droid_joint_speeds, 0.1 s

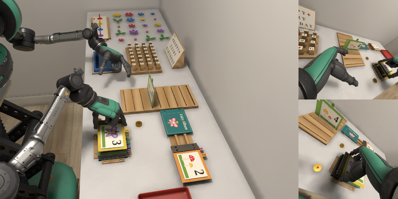R joints 50 46 -57 129 27 -88 62, 454 -103 57, 0 0 -100, 100 5 0, 58, tips 15 -2 125, 15 99 126, 6 45 62, -10 43 56, -22 42 50. L joints 2 45 1 116 84 -50 35, 475 178 87, -3 -87 -48, -99 -4 12, 96, tips 15 12 123, 24 -106 124, 6 -106 125, -10 -41 66, -22 -40 59. Torso joints 223. Base. Camera 502 -804 719, 10 78 -62, 99 -11 2

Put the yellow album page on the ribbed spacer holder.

[0.06, -0.02, 0.05, 0.03, 0.08, -0.09, -0.02, 0.55, 0.000, 0.000, 0.000, 0.000, 0.000, 0.000, 0.000, 0.000, 0.000, 0.000, 0.000, 0.000, 0.000, 0.000, 0.000, 0.00, 0.00, 0.00, 0.00, 0.00, 0.00, 0.00, 0.00, 0.000, 0.000, 0.000, 0.000, 0.000, 0.000, 0.000, 0.000, 0.000, 0.000, 0.000, 0.000, 0.000, 0.000, 0.000, 0.000, 0.000, 0.000, 0.00]
